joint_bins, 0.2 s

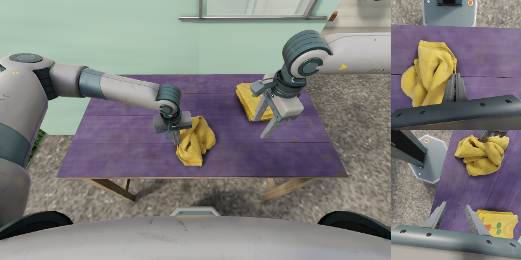R joints 94 51 -96 137 -91 86 -14, 427 -219 189, 0 0 -100, 99 17 0, 59. L joints 78 27 -105 119 70 -78 -74, 459 77 24, 0 0 -100, -18 98 0, 2. Torso joints 740. Base. Head 0 58. Camera 125 -1 651, 53 0 -85, 0 -100 0

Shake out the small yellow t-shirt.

128 128 128 128 128 128 128 118 130 129 131 131 131 125 135 0 128 128 128 128 128 128
